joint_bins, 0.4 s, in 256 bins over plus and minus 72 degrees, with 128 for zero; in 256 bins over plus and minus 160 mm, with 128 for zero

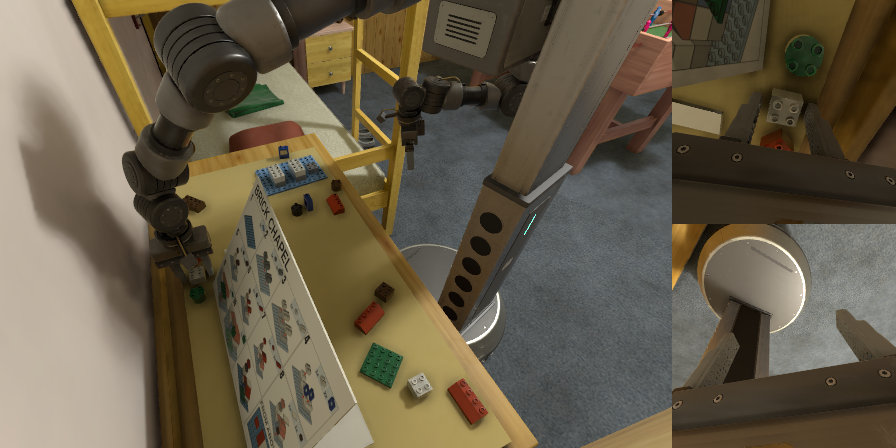R joints -2 -4 -53 97 -9 -110 20, 230 16 21, -11 -14 -98, 67 -74 3, 110. L joints 33 79 -94 61 -31 16 64, 225 747 27, 0 0 -100, 31 95 0, 48. Torso joints 857. Base. Camera -339 788 665, 54 -43 -72, -64 -77 -1

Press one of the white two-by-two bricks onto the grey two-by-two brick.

128 128 128 128 128 128 128 255 128 128 128 129 128 128 128 0 128 128 128 128
